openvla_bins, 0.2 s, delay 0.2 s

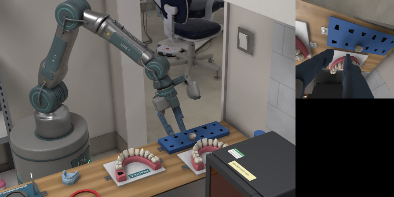R 124 115 1688, 35 90 24, 87 -41 28, 31. Camera 958, -4 -89 -46

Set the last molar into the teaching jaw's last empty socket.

138 125 135 128 126 129 89
